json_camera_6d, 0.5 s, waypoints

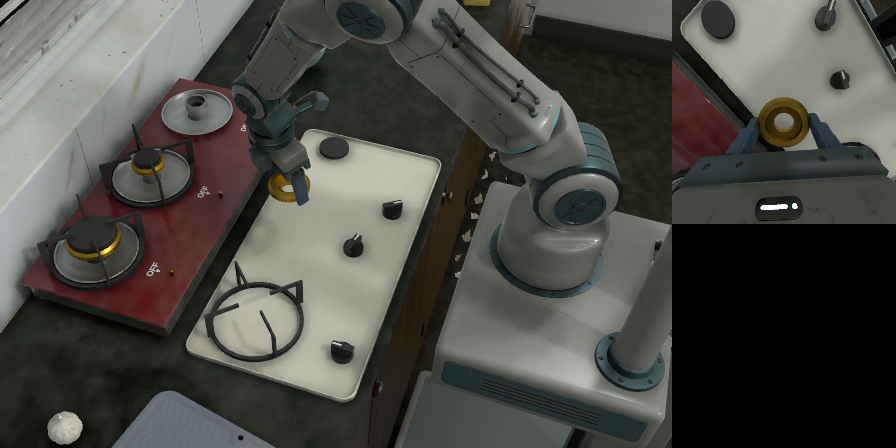R -81 -68 1364, 13 59 80, 60 59 -54, 70. Camera 1067, 1 -67 -74
{"arm": {"position": [-0.081, -0.068, 1.364], "rotation": [0.789, -0.550, 0.274, 0.600, 0.594, -0.536], "gripper": 0.070}}

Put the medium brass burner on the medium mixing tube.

{"arm": {"position": [-0.210, -0.213, 1.439], "rotation": [0.277, -0.820, 0.501, 0.960, 0.212, -0.184], "gripper": 0.060}}
